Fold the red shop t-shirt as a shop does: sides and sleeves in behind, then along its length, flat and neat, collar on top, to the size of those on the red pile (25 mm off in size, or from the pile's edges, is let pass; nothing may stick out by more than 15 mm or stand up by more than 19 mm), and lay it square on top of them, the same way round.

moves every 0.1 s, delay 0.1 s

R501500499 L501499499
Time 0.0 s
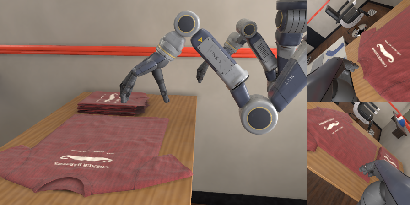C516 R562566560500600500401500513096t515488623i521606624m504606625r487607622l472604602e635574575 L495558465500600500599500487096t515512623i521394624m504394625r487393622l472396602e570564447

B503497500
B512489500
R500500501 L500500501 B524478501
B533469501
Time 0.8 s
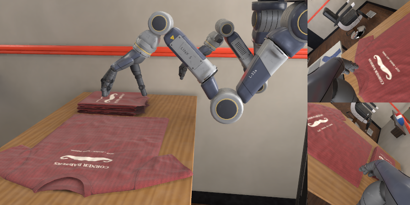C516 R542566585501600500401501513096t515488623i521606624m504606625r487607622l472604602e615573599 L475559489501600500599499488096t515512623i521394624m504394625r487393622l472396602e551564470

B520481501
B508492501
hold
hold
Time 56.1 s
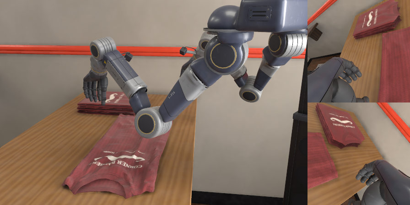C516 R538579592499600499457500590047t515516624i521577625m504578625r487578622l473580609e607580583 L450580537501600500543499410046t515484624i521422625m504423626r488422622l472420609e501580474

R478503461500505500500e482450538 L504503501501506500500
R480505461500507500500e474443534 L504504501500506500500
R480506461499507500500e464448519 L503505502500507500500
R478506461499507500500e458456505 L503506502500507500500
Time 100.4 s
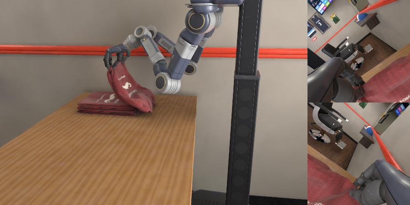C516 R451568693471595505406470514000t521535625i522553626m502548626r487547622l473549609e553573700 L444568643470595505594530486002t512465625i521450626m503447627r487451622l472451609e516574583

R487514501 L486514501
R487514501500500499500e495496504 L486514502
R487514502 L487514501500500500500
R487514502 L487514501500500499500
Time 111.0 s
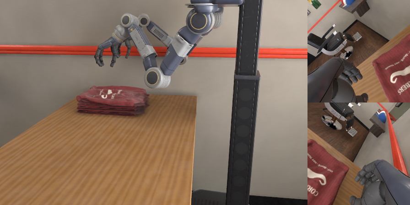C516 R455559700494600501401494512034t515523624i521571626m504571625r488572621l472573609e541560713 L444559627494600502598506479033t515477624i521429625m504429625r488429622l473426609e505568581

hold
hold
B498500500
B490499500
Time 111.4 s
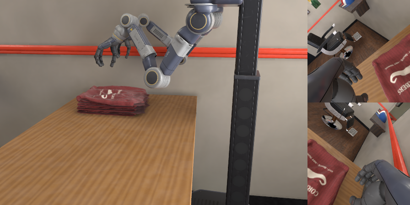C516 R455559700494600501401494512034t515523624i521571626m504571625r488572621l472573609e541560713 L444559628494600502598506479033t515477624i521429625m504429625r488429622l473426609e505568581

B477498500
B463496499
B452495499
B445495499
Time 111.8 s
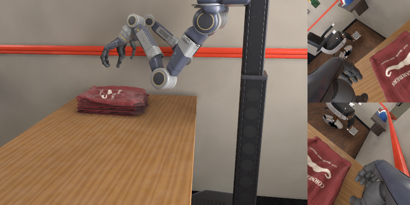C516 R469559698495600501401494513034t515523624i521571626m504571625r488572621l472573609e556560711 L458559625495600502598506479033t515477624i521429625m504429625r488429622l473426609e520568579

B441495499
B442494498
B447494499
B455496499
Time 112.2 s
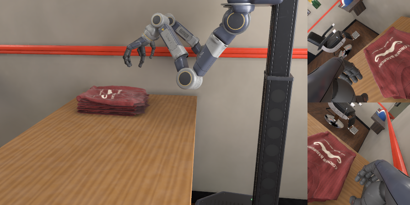C516 R498559694494600501401494513034t515523624i521571626m504571625r488572621l472573609e581559707 L486559621494600502598506479033t515477624i521429625m504429625r488429622l473426609e545568575

B465497499
B478498499
hold
hold
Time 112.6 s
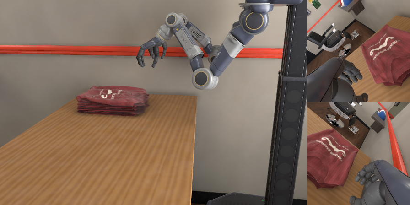C516 R507559692494600501401494513034t515523624i521571626m504571625r488572621l472573609e592559705 L495559620494600502597506479033t515477624i521429625m504429625r488429622l473426609e555568573

hold
hold
hold
hold
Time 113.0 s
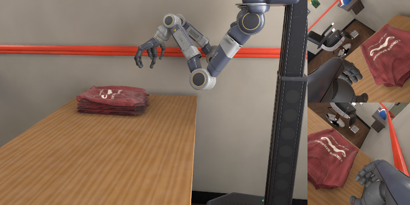C516 R505559693495600501401494513034t515523624i521571626m504571625r488572621l472573609e592560705 L493560620494600502598506479033t515477624i521429625m504429625r488429622l473426609e554568573

hold
hold
hold
hold
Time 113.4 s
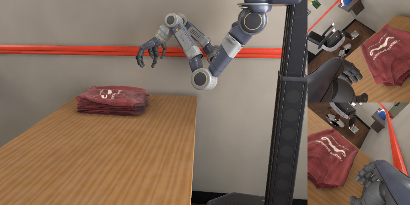C516 R506559693494600501401494513034t515523624i521571626m504571625r488572621l472573609e592560705 L493559620494600502598506479033t515477624i521429625m504429625r488429622l473426609e555568573

hold
Re496506488
Re492511477
Re491512474
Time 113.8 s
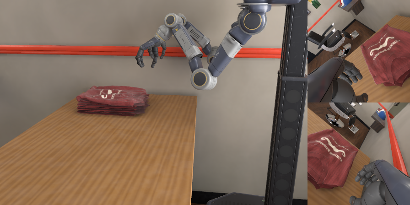C516 R506559693494600501401494513034t515523624i521571626m504571625r488572621l472573609e590562700 L494559620494600502597506479033t515477624i521429625m504429625r488429622l473426609e555568573

Re491510475
Re491508475
Re492506475
Re492505476
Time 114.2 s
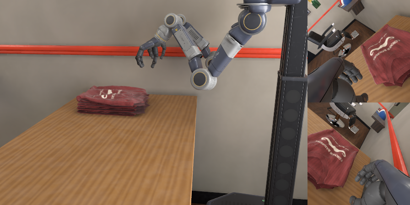C516 R506559692494600501401494513034t515523624i521571626m504571625r488572621l472573609e587566689 L493559620494600502598506479033t515477624i521429625m504429625r488429622l473426609e555568573

Re492503476
Re491502476
Re491501476
R502502498501500502500t500497500i500503500m500503500r500503500l500503500e498504480 L501503499500500502500t500503500i500497500m500497500r500496500l500497500
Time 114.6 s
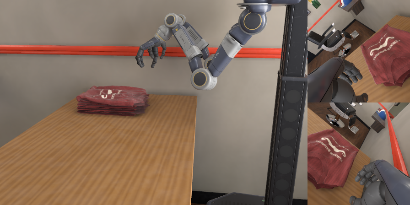C516 R506559692494600501401494513034t515523624i521571626m504571625r488572621l472573609e583567678 L493559620494600502598506479033t515477624i521429625m504429625r488429622l473426609e555568573

R504506496501500504500e509509487 L502507499501499504500
R506510494501500507500l500503500 L503512500501499507500
R506514493501500509500 L503516500501499509500
R506517491501500510500 L504520500502498510500
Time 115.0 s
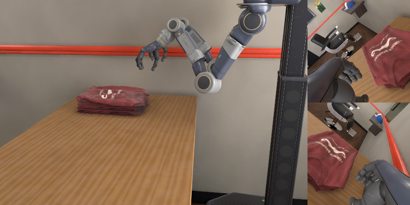C516 R507564690485599502402485513039t515520624i521574626m504574625r488574621l473576609e591573673 L494564620485599503597515480039t515480624i521426625m504426625r488425622l473424609e562573570

R506519490501500512500 L503522499502498512500
R505521489502500513500 L503524499502498513500
R504523488502500514500 L503526499502497513500
R504525488501499515500 L503527500503497514500
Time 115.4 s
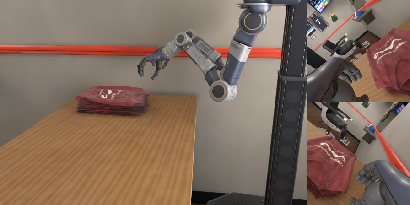C516 R508573686467594505407466512039t515520624i521574626m504574625r488575621l473577609e609581667 L494575620467594505593533484039t515480624i521426625m504426625r488425622l473424609e579580565

R503526488501499515500 L503528501503498515500
R502527488502500515500 L504528501502498516500
R501528487502500515500 L503528500502498516500
R500527488502500515500 L501528501502498515500
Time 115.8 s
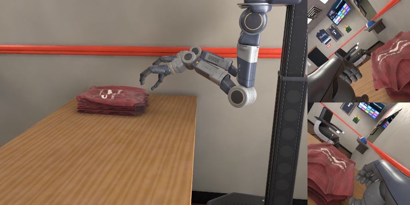C516 R508585681447584507416446510039t515520624i521574626m504574625r488575621l473577609e629582662 L494587620446584507583554489039t515480624i521426625m504426625r488425622l473424609e597582560

R498526488502500515500 L498528501502499515500
R496526489502500515500 L495527502502500514500
R493525490501500514500 L492525502502500513500
R492523492501501513500 L490522502502500513500
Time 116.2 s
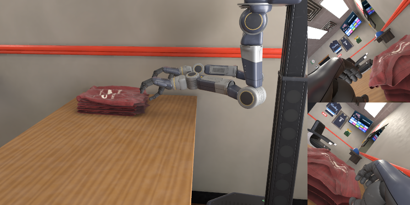C516 R505596676430571508430429509039t515520624i521574626m504574625r488575621l473577609e637582662 L491599621430571508570571491039t515480624i521426625m504426625r488425622l473424609e601582559

R492520493502501512500 L489520503502500512500
R493517493502500510500 L491517503502500510500
R494514493501499508500 L492513502502501508500
R496509495500500506500 L495508501501500506500
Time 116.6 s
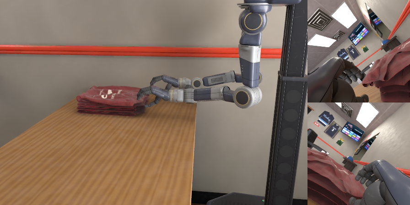C516 R501605673419558510442419507039t515520624i521574626m504574625r488575621l473577609e634582663 L486607623419558510558581493039t515480624i521426625m504426625r488425622l473424609e597582560

hold
R500500499
hold
hold
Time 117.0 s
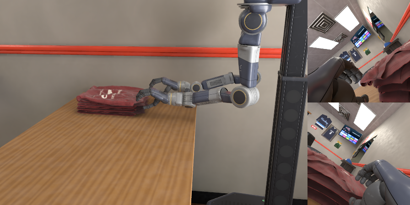C516 R501605672419557510443418508039t515520624i521574626m504574625r488575621l473577609e633582663 L486608623419557510557582493039t515480624i521426625m504426625r488425622l473424609e595582560

L500500499
hold
R500499501
hold
hold
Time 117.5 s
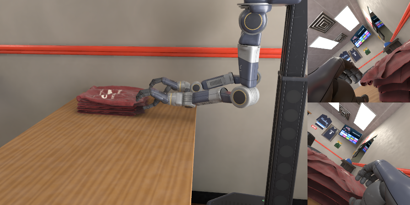C516 R501605673419557510443418508039t515520624i521574626m504574625r488575621l473577609e633582663 L486608623419557510557582493039t515480624i521426625m504426625r488425622l473424609e595582560

hold
R501500496 L501498493
R502500492 L501496485500501499500
R502499488 L501496479
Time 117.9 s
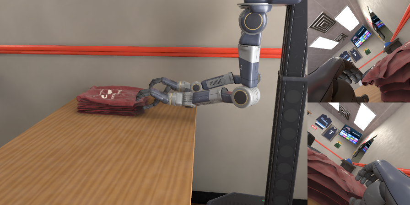C516 R501606671419558510443418508039t515520624i521574626m504574625r488575621l473577609e633582663 L486607620419558510557582493039t515480624i521426625m504426625r488425622l473424609e598582559

R502498486 L501495476500500499500
R501500483 L501495473
R500500482 L501494471500500499500
R500500479501499500500 L500493468500500498500
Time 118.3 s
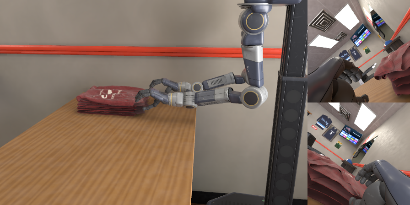C516 R501605663419557510443418507039t515520624i521574626m504574625r488575621l473577609e633582663 L486605606420560510559580492039t515480624i521426625m504426625r488425622l473424609e607582559

R499500476 L500492466500500498500
R498500475 L501491464
R498499475 L501491465500501499500
R499500479 L501493472499502498500
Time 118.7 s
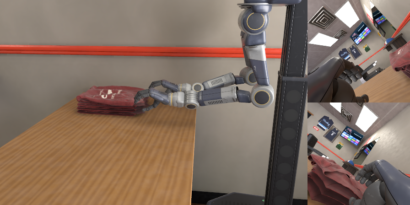C516 R500606654419557510443418506039t515520624i521574626m504574625r488575621l473577609e631582664 L486601593422561511561579492039t515480624i521426625m504426625r488425622l473424609e614581559

R499501485 L501495480499502498500
R499500488 L500496484500502499500
R499499488 L500496485500502499500
R499500488 L502496485500502498500
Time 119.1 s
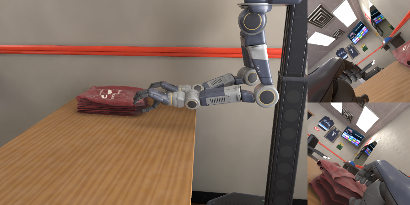C516 R499606647419557510443418506039t515520624i521574626m504574625r488575621l473577609e629582664 L486600584424564513563577489039t515480624i521426625m504426625r488425622l473424609e615580555

R499500487 L502496483500502498500
R499500485 L501494480500502498500
R498500482 L500493478500503498500
R497501481 L500492477500503499500
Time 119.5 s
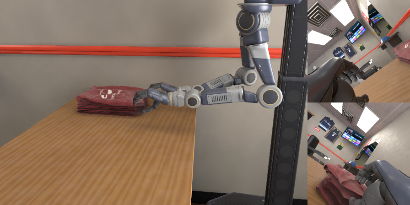C516 R498606640419557510443418506039t515520624i521574626m504574625r488575621l473577609e625582664 L486598575427566516565575486039t515480624i521426625m504426625r488425622l473424609e615578544

R496501480 L500492476499503499500
R495501475 L500492474499504497500
R494501471 L500491474499505497500
R492502474 L500493480499504497500
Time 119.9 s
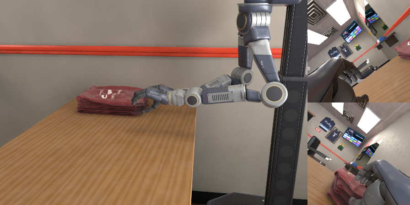C516 R495607628419557510443418506039t515520624i521574626m504574625r488575621l473577609e618582662 L486594564431570520567572481039t515480624i521426625m504426625r488425622l473424609e611571524

R490502479 L500496488499503498500
R485501486 L500498495
R480500491 L501499497
R479501493 L502500499500500500500
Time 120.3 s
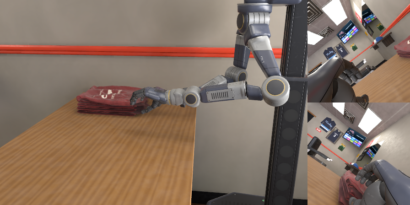C516 R487608622419557510443418506039t515520624i521574626m504574625r488575621l473577609e608580658 L485594562433571521568571479039t515480624i521426625m504426625r488425622l473424609e609566517

R483500495
R492499498 L501499500
R499499500 L501499500
hold
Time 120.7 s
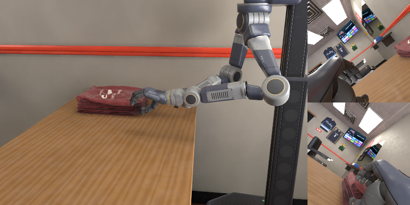C516 R483608621419557510443418506039t515520624i521574626m504574625r488575621l473577609e603579656 L485594561433571521568571479039t515480624i521426625m504426625r488425622l473424609e609566516

hold
hold
hold
R501500501 L501499502
R501500502
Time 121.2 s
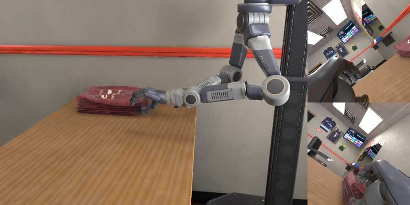C516 R483608621419557510443418506039t515520624i521574626m504574625r488575621l473577609e603579656 L485594562433571521568571479039t515480624i521426625m504426625r488425622l473424609e609566516

hold
L501499501
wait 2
R499499501
R496499501
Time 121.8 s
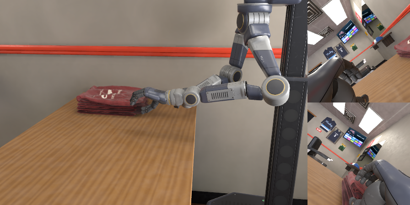C516 R483608621419557510443418506039t515520624i521574626m504574625r488575621l473577609e603579656 L485594562433571521568571479039t515480624i521426625m504426625r488425622l473424609e609566517

R492498501
R489498501
R487499502
R486498502
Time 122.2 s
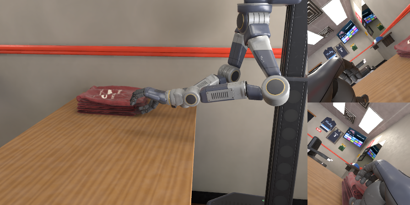C516 R479608622419557510443418506039t515520624i521574626m504574625r488575621l473577609e598577654 L485594562433571521568571479039t515480624i521426625m504426625r488425622l473424609e609566517

R486498502
R487499502
R489499502499501500500
R491498501
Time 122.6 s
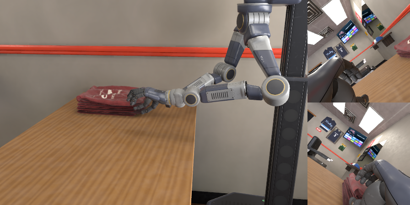C516 R472608622419557510443418507039t515520624i521574626m504574625r488575621l473577609e592574653 L485594562433571521568571479039t515480624i521426625m504426625r488425622l473424609e609566517

R495498501
R499499501
hold
hold
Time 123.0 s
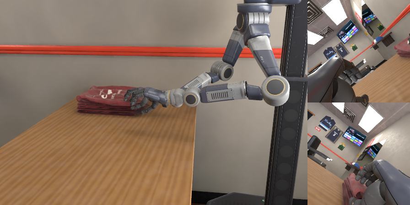C516 R470608623419557510443418507039t515520624i521574626m504574625r488575621l473577609e591573652 L485594562433571521568571479039t515480624i521426625m504426625r488425622l473424609e609566517

hold
Rt500501500i500499500l500499500
R501498500t500505500i500494500m500496500r500495500l500495500
hold
R501497501i500494500m500496500r500495500l500495500
R501497501t500503500i500494500m500496500r500495500l500495500
R501497501t500503500i500494500m500496500r500495500l500495500
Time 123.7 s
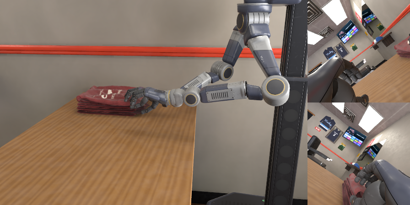C516 R470607622419557510443418508029t515525624i521568626m504570625r488569621l473571609e591573652 L485594562433571521568571479039t515480624i521426625m504426625r488425622l473424609e609566517

R502497501500499500500t500503500i500494499m500496500r500495500l500495500
R502497501t500503500i500494499m500496500r500495500l500495500
R502496501t500504500i500495500m500496500r500495500l500495500
R502497501m499496500r500495500l500495500
